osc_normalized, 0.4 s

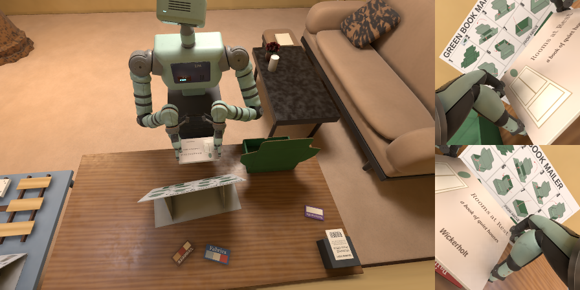R 414 -96 895, 1 -1 -100, 100 8 1, 52, tips 8 -8 103, 17 35 54, 2 78 104. L 414 96 894, 3 1 -100, -100 9 -3, 52, tips 9 7 103, 17 -35 53, 1 -79 106. Base. Camera 954 20 1769, -54 8 -84, 12 99 2

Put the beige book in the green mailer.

[-0.003, 0.006, 0.002, 0.000, 0.000, 0.000, 0.07, 0.000, 0.000, 0.000, 0.000, 0.000, 0.000, 0.000, 0.000, 0.000, -0.003, 0.006, 0.001, 0.000, 0.000, 0.000, -0.20, 0.000, 0.000, 0.000, 0.000, 0.000, 0.000, 0.000, 0.000, 0.000, -0.039, 0.792, -0.010]
